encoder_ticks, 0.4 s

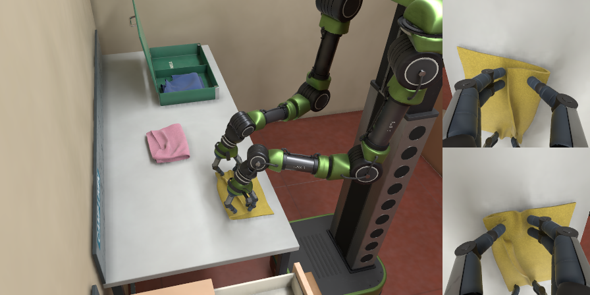R joints -19 1 95 -14 -64 -156, 495 -102 830, -10 0 -99, -99 6 10, 36, tips 0 -27 145, 12 26 147, -12 26 147. L joints -19 1 94 -15 -65 -155, 497 96 832, -10 0 -99, 99 6 -10, 36, tips 0 27 146, 12 -26 147, -12 -26 147. Torso joints 698. Base. Camera 814 1033 1953, -19 -74 -65, -97 24 1
1837,2054,3129,1893,1322,277,36,0,-27,145,12,26,147,-12,26,147,1827,2062,3123,1882,1314,290,36,0,27,146,12,-26,147,-12,-26,147,698,0,0,2048

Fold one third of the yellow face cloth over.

1832,2037,3143,1890,1319,282,35,0,-26,145,12,26,147,-12,26,147,1819,2040,3148,1880,1307,296,36,0,28,146,12,-26,147,-12,-26,147,698,0,0,2048
